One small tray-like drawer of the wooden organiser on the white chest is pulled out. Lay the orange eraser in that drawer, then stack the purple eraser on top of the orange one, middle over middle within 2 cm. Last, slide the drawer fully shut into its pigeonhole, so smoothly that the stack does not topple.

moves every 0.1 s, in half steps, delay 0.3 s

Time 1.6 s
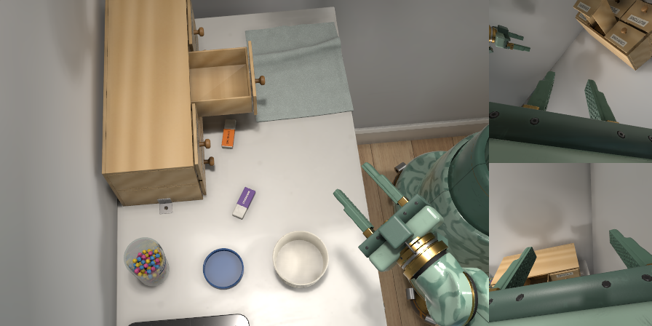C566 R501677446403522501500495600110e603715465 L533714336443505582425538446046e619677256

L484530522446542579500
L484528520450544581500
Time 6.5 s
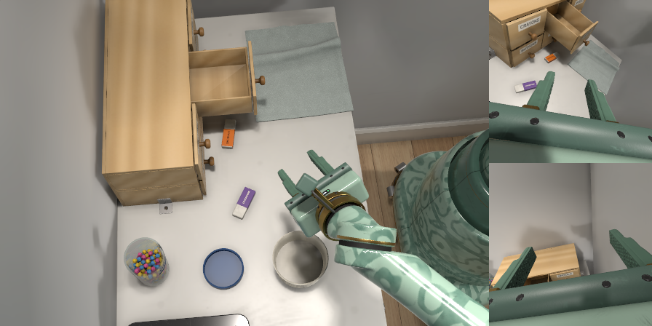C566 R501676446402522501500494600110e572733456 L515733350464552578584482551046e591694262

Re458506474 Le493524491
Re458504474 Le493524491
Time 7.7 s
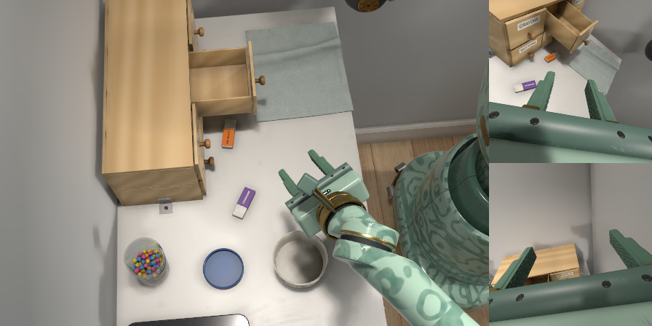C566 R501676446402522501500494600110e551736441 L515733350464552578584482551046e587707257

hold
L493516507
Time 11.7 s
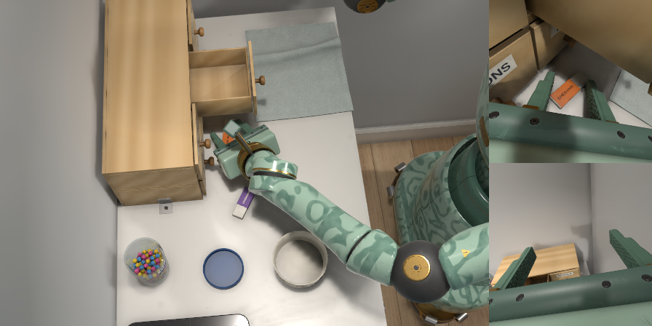C566 R501676447402522501500494600110e550736441 L483779390459556572587500549046e559731304

L502498500
hold
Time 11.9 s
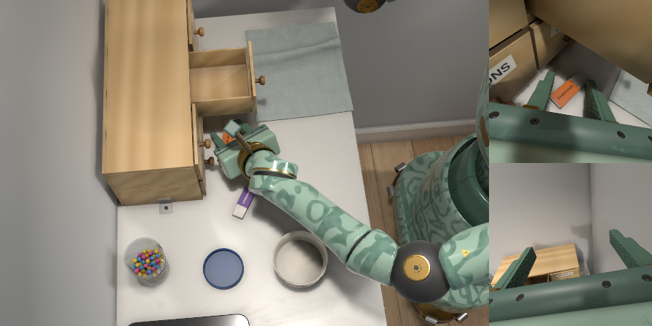C566 R501677447402522501500494600110e550736441 L483779390459556572587500549046e559731304

hold
hold
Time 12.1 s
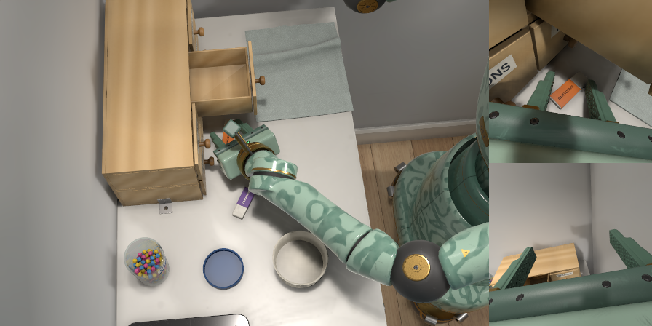C566 R501677447402522501500494600110e550736441 L483780390459556572587500549046e559731304

hold
hold
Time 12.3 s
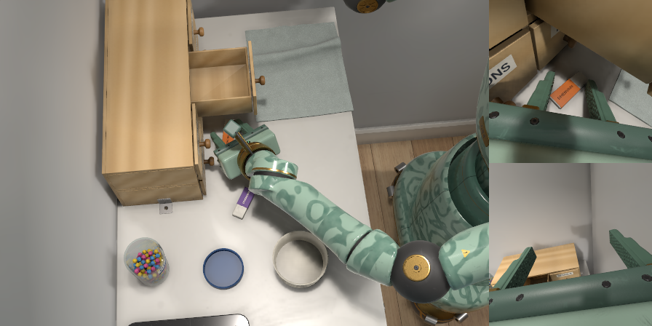C566 R501677447402522501500494600110e550736441 L483779390459556572587500549032e559731304

L502500498500500500493
L509496489500500500504
L517492476498498500500
L520492466498486502500
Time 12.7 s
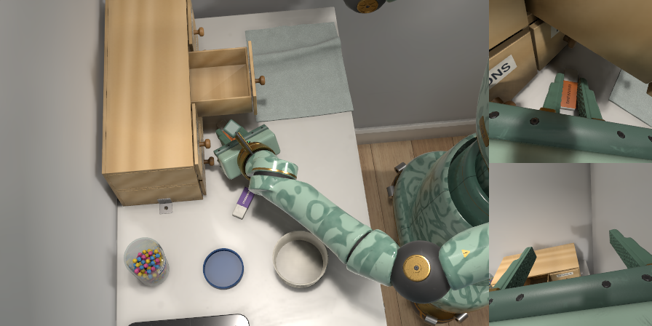C566 R501677447402522501500494600110e550736441 L483779390459556572587500549021e559731304

L524498462500476500500e512484445
L526500464502470498500e523514452
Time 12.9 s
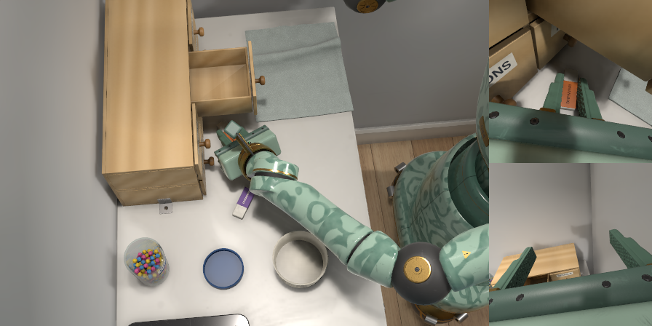C566 R501677447402522501500494600110e550736441 L484779389459556572587500549021e559730302

L520502466502470500500
L511500473502478502500
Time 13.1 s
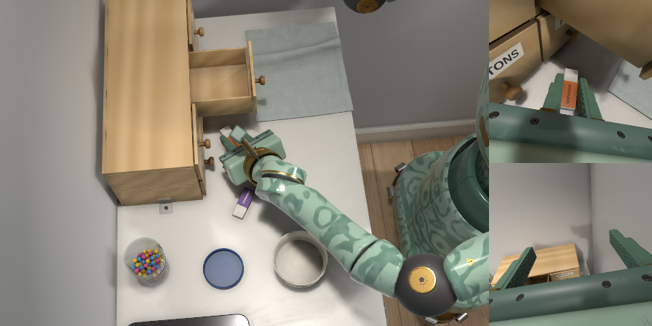C566 R501677446402522501500494600110e550736441 L486778385455557569584501554021e560728297

L508504483
L505504492
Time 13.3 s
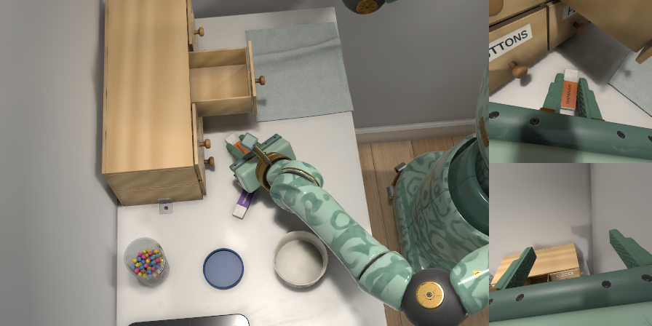C566 R501677447402522501500494600110e550736440 L489779381449557564578500562021e562729292

hold
hold
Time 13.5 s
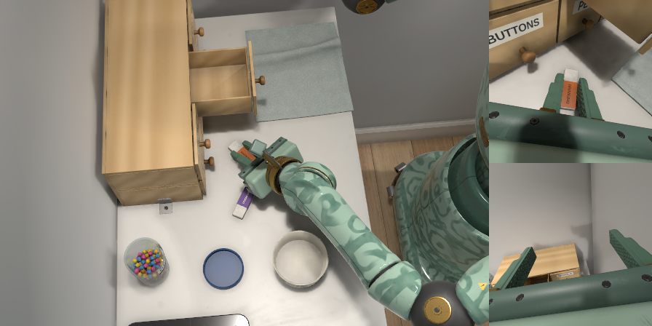C566 R501676446402522501500494600110e550736440 L490779378442556560572500569021e566733289

L500502500498500500517
hold
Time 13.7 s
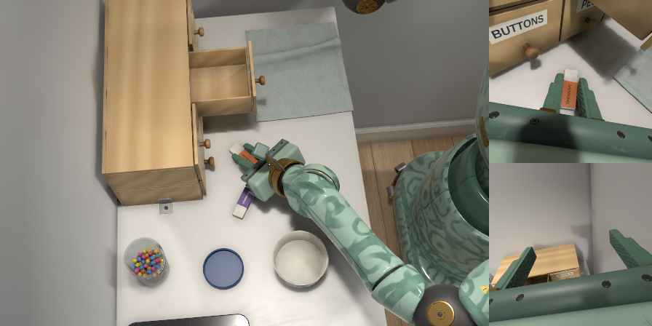C566 R501676447402522501500494600110e550736440 L490779377442556559572500570021e566734288

L500502500500500500500
hold
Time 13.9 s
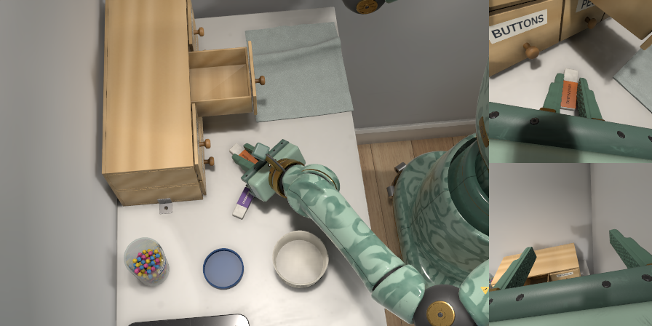C566 R501676447402522501500494600110e550736440 L490779377442556559572500570021e566734288

L502498500498500500500
L502500500493500493500
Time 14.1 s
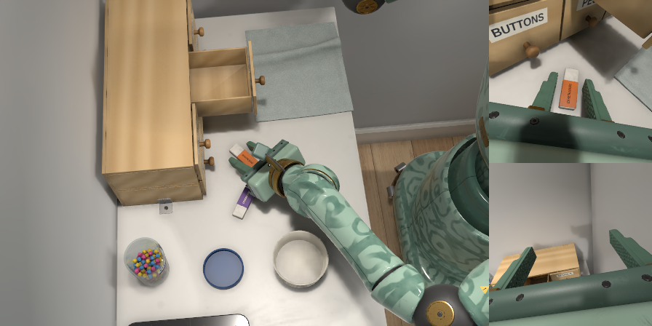C566 R501677446402522501500494600110e550736440 L490780376442556559572500570038e566733288

L502500498485500484500
L502498498480500480500
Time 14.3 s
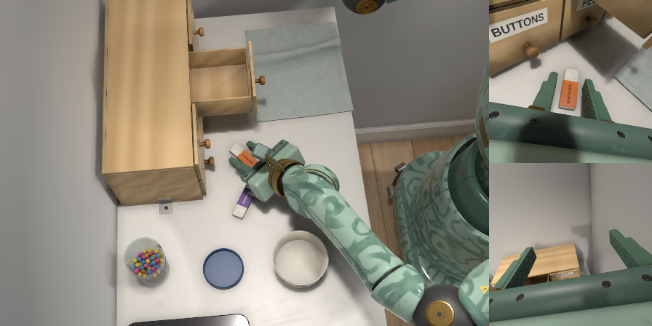C566 R501677446402522501500494600110e550736440 L490780376442556559572500570038e566734288

L504498498476500476500
L504500496474498475500
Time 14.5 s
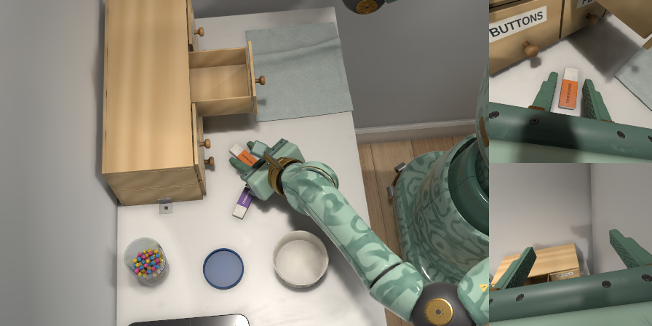C566 R501676446402522501500494600110e550736440 L490780376444560557572500570038e565732289

L502502496474498475500
L502504498478500478500
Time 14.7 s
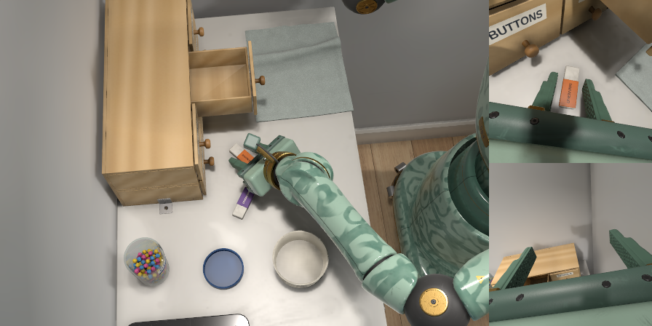C566 R501676447402522501500494600110e550736440 L491780376450569552572500570038e562727290

L502502500482500482500
L500500500489500491500
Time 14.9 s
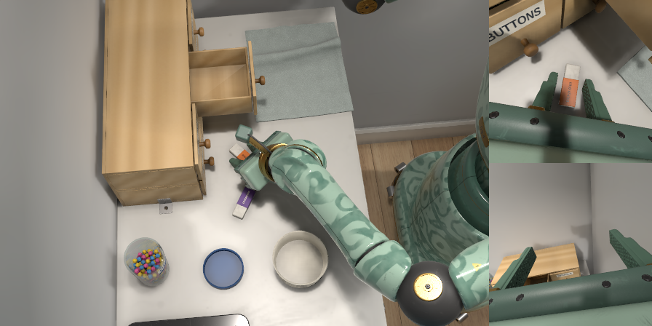C566 R501676447402522501500494600110e550736440 L491780376456578544571500570038e559722294

hold
hold
